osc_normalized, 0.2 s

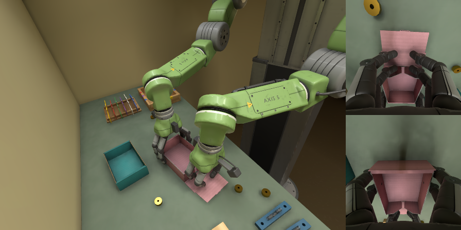R 430 -94 22, -1 11 -99, -100 -5 0, 98, tips 18 -59 148, 18 55 147, -18 55 147, -18 -59 147. L 427 55 26, 1 -16 -99, 100 5 1, 24, tips 18 20 147, 18 -20 146, -18 -21 147, -18 21 147. Base. Camera 639 288 491, -41 -70 -59, -80 58 -13

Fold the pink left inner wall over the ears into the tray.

[0.000, 0.000, 0.000, 0.000, 0.000, 0.000, -0.32, 0.000, -0.022, -0.002, 0.000, 0.012, 0.005, 0.000, 0.014, 0.000, 0.000, -0.018, 0.003, 0.002, 0.056, 0.015, -0.065, 0.001, -0.014, 0.62, 0.000, 0.000, 0.000, 0.000, 0.000, 0.000, 0.000, 0.000, 0.000, 0.000, 0.000, 0.000, 0.000, 0.000, 0.000]
